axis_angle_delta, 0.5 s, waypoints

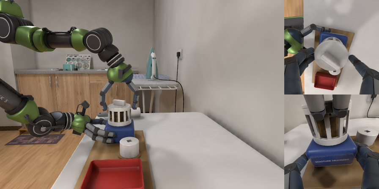R 507 -32 782, 93 -23 -29, -24 -97 0, 99, tips 0 -58 145, 12 58 147, -12 58 147. L 538 -41 875, -4 1 -100, 99 -16 -4, 88, tips 0 53 145, 12 -52 147, -12 -52 147. Base. Camera 428 -627 1028, 31 93 -19, 95 -32 0

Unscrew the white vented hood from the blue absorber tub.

right position: 0.0 0.0 0.0; rotation: 0.96 -0.08 -0.27 0.2; gripper: 8.4; thumb: 0.0 2.4 0.1; index: 0.0 -2.2 0.0; middle: 0.0 -2.2 0.0
left position: 0.0 0.0 0.0; rotation: -0.31 0.36 0.88 0.3; gripper: 8.1; thumb: 0.0 -0.7 0.1; index: 0.0 0.4 -0.1; middle: 0.0 0.4 -0.1
base: 0.0 0.0 0.0
